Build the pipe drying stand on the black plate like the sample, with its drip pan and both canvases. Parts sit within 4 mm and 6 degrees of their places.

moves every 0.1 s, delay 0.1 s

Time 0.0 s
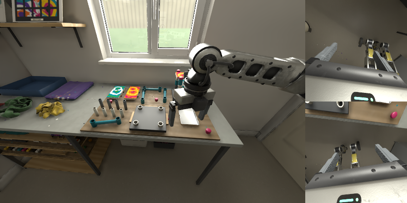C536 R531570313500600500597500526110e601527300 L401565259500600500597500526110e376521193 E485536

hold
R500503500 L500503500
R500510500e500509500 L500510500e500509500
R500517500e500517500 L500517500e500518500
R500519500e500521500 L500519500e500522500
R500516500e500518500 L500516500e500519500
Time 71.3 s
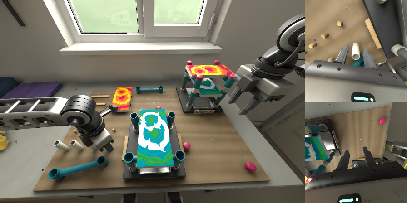C545 R572566307500600500514500401041e625527260 L455604289500600500573500432044e385540271 E498545

L500500500500500500460
L500500500500500500476
hold
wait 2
L500491500
L500481501
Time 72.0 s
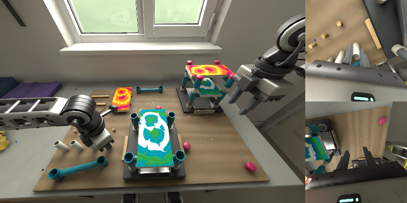C545 R572566307500600500514500401041e625527260 L455603289500600500573500432020e385540271 E498545

L502471501
L506463502
L516461505
L525463508
L533466511
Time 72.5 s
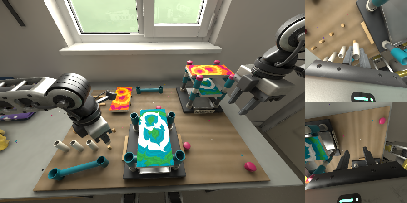C545 R572566307500600500514500401041e625527260 L460585291500600500573500432020e391532278 E498545

L537468512
L539469513e537479528
L540471513
L542474514
L544478515
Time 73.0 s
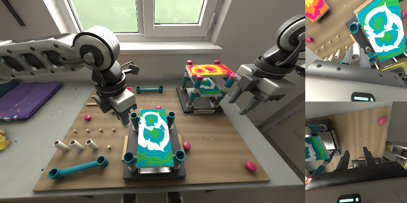C545 R572566307500600500514500401041e625526260 L481567297500600500573500432020e412521294 E498545

L546484515
L548489515
L549493516
L547498516
L540506514
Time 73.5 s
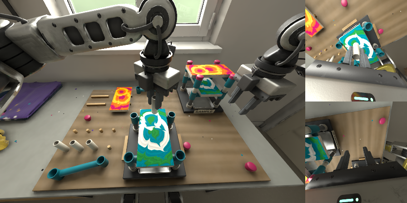C545 R572566307500600500514500401041e625527260 L507560306500600499573500432020e439517300 E498545

L532513511
L519518507501499499500
L507520504
L501513502
hold
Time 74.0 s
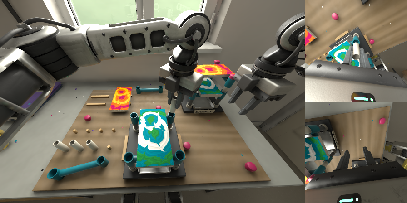C545 R572566307500600500514500401041e625526260 L519568310500600500574500432020e448520301 E498545

hold
hold
hold
L499504500
L499508499500500501500
L500511500
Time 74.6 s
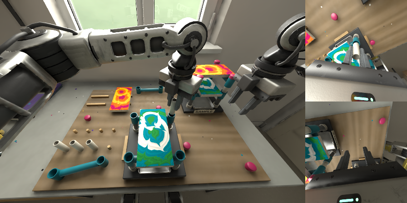C545 R572566307500600500514500401041e625527260 L519570310500600500574500432020e448521301 E498545

L501512500
L500514500
L500514500
L500509500
hold
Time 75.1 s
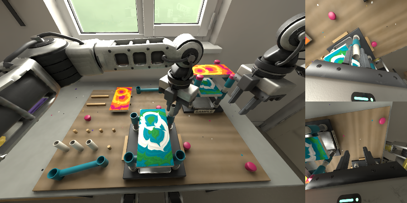C545 R572566307500600500514500401041e625527260 L519576310500600500574500432020e448525302 E498545

hold
L500502500499500500524
hold
hold
hold
